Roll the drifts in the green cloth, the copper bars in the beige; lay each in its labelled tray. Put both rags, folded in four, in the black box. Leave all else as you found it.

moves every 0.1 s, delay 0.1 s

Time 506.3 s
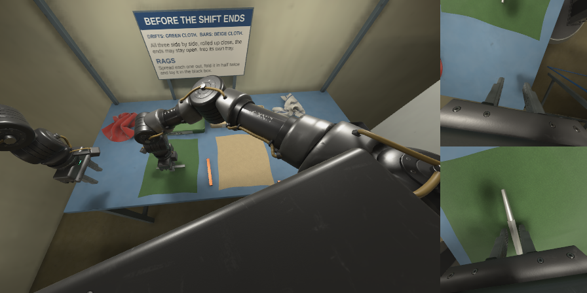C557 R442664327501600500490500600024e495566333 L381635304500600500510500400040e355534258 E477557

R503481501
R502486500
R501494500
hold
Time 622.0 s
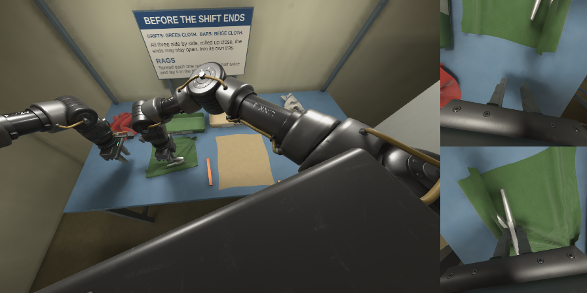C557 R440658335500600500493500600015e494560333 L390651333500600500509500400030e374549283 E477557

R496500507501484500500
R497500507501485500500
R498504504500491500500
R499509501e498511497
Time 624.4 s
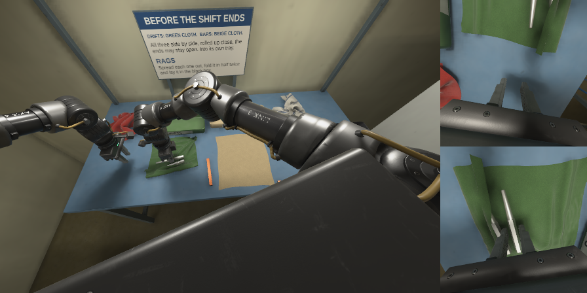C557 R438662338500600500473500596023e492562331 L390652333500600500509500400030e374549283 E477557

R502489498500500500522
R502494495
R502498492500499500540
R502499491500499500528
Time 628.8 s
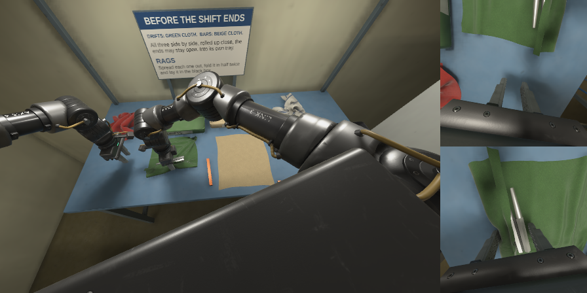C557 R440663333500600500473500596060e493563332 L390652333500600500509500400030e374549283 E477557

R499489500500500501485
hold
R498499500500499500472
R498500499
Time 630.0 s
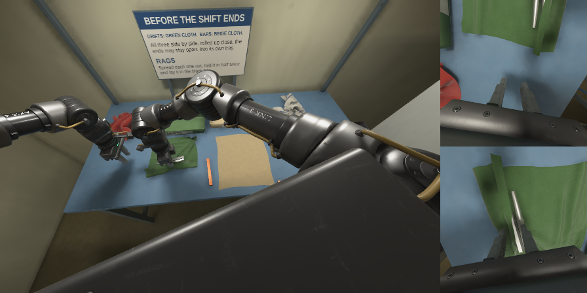C557 R439662333500600500472500596030e492564332 L390652333500600500509500400030e374549284 E477557

hold
R500503500500499500494
hold
hold
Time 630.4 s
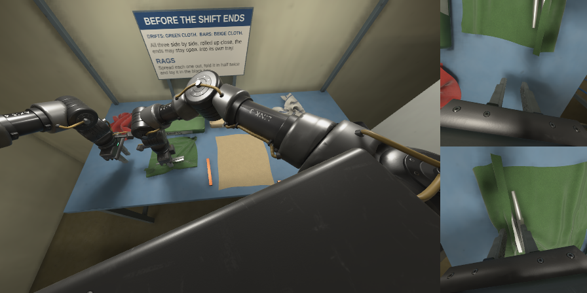C557 R439662333500600500472500596024e492564331 L390652333500600500510500400030e374549284 E477557

hold
R500503500500500500494
hold
hold
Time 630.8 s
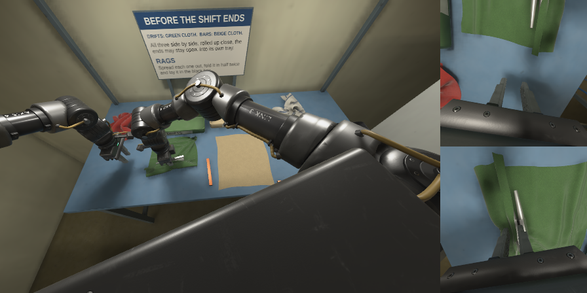C557 R439662333500600500472500596018e492564331 L390652333500600500509500400030e374549284 E477557

hold
R500503500500501500494
hold
hold
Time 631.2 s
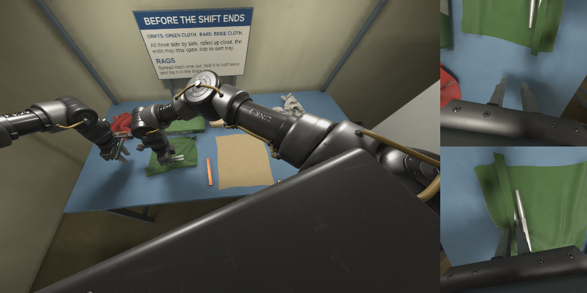C557 R439662333500600500472500596012e492564331 L390652333500600500509500400030e374549284 E477557

hold
R500502500501500501495
hold
R500503500500500500500
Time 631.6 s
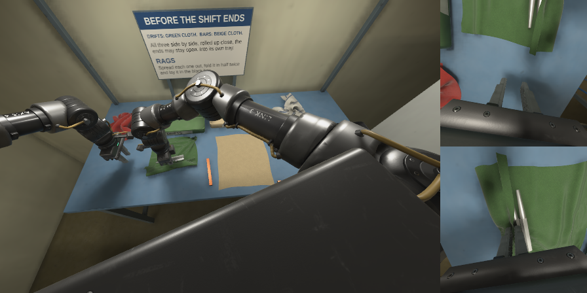C557 R439662333500600500472500596007e492563332 L390652333500600500509500400030e374549284 E477557

hold
hold
hold
hold
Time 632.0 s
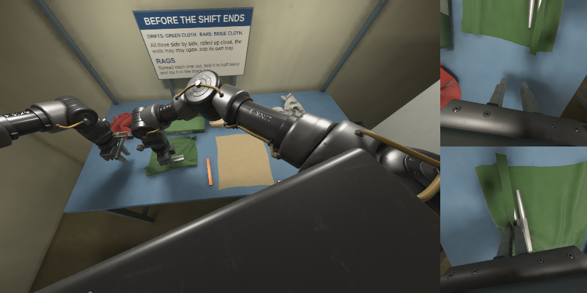C557 R439662333500600500472500596007e492564332 L390652333500600500509500400030e374549284 E477557

hold
hold
hold
hold
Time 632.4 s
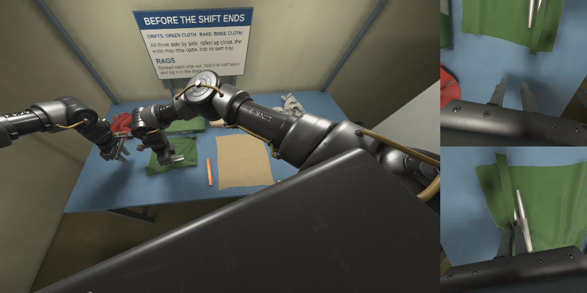C557 R439662333500600500472500596007e492564332 L390652333500600500509500400030e374549284 E477557

hold
hold
hold
hold
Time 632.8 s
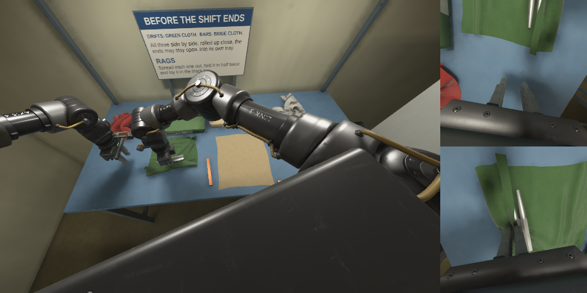C557 R439662333500600500472500596007e492564331 L390652333500600500510500400030e374549284 E477557

hold
hold
hold
hold
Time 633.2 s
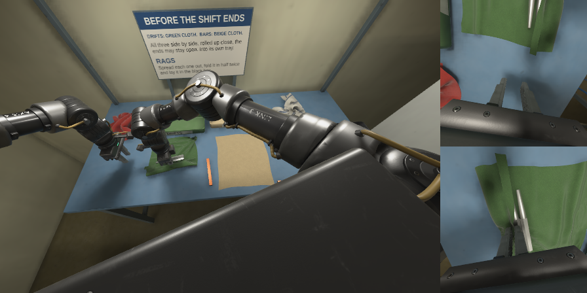C557 R439662333500600500472500596007e492564331 L390652333500600500509500400030e374549284 E477557

hold
hold
hold
hold
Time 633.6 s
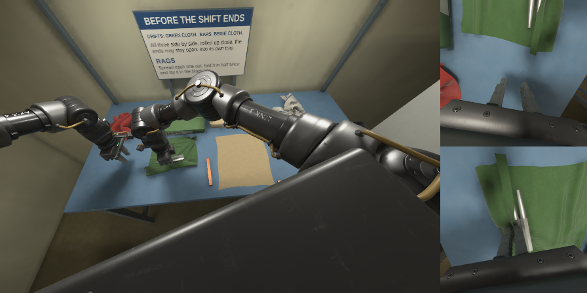C557 R439662333500600500472500596007e492564331 L390652333500600500510500400030e374549284 E477557

hold
hold
hold
hold
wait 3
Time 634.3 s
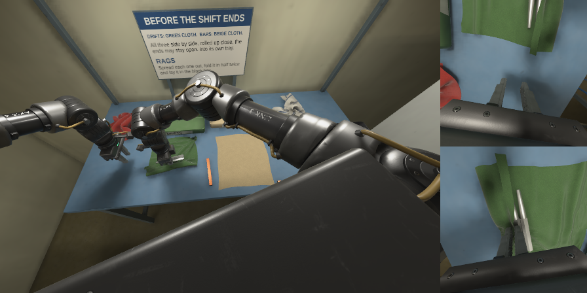C557 R439662333500600500472500596007e492564331 L390652333500600500510500400030e374549284 E477557

hold
hold
hold
hold
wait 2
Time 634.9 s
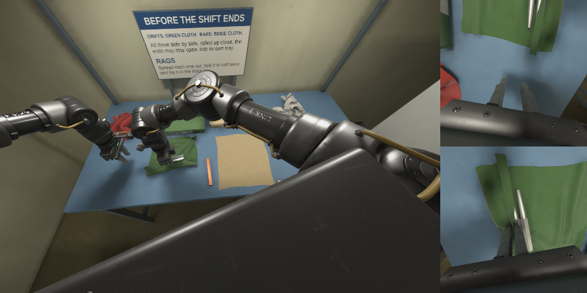C557 R439662333500600500472500596007e492564331 L390652333500600500509500400030e374549284 E477557

hold
hold
hold
hold
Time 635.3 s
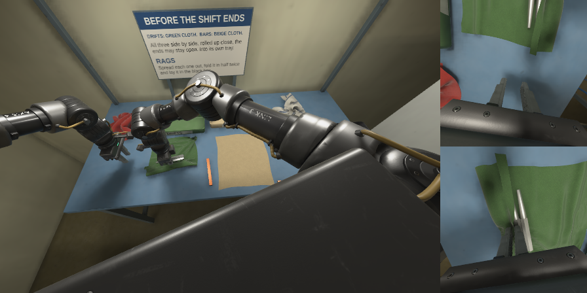C557 R439662333500600500472500596007e492564331 L390652333500600500509500400030e374549284 E477557

hold
hold
hold
hold
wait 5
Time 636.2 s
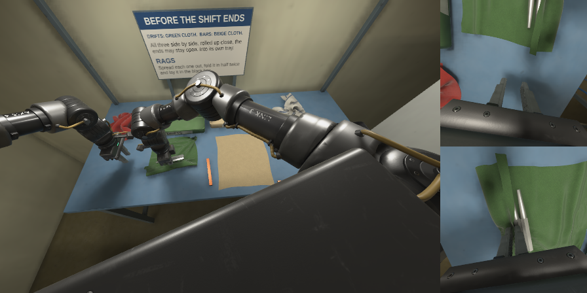C557 R439662333500600500472500596007e492564331 L390652333500600500509500400030e374549284 E477557

hold
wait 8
R500500501
R500498502
R499495503e500493501
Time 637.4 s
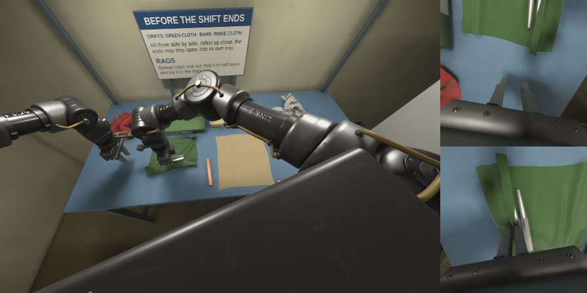C557 R439662333500600500472500596007e492563332 L390652333500600500510500400030e374549283 E477557

R499494503e500493501
R499497504e500497500
R499500506e500500499
R498501507e497500497
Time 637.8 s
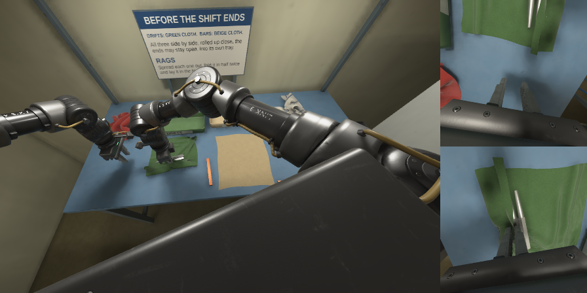C557 R438660334500600500472500596007e492561332 L390651333500600500510500400030e374549283 E477557

R498501507
R498501507
R499502507
R499502507
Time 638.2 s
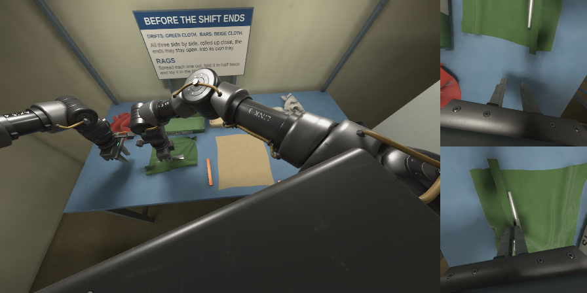C557 R438661337500600500472500596007e491562330 L390652333500600500509500400030e374549283 E477557

R499501507
R499501504
hold
hold
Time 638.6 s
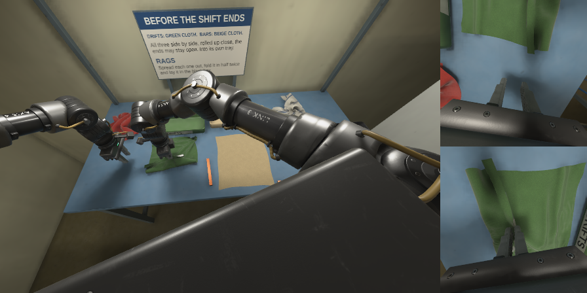C557 R437661340500600500472500596007e490562330 L390652333500600500509500400030e374549283 E477557

hold
hold
R500501502
R499501504500500500515
